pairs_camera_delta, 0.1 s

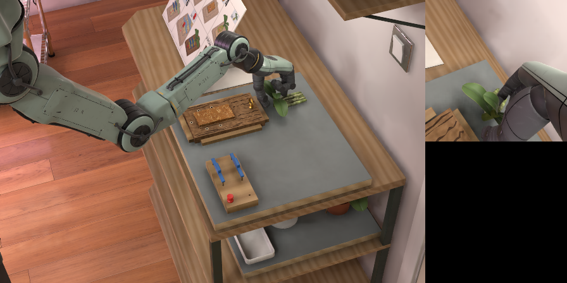R 173 -126 1957, 17 77 62, 79 -48 38, 27, tips 19 24 149, 19 88 150, 8 53 89, -14 48 80. Base. Camera 1372, -4 -70 -71

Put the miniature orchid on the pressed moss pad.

position x=+1 y=+3 z=+2 rotation rx=+0.1 ry=+0.1 rz=-0.1 grip=-1 thumb thumb_x=+1 thumb_y=+0 thumb_z=+0 index index_x=+0 index_y=-1 index_z=+0 middle middle_x=+0 middle_y=+0 middle_z=+1 ring ring_x=+1 ring_y=+0 ring_z=+0 | base forward=+0 left=+0 turn_left=+0.0
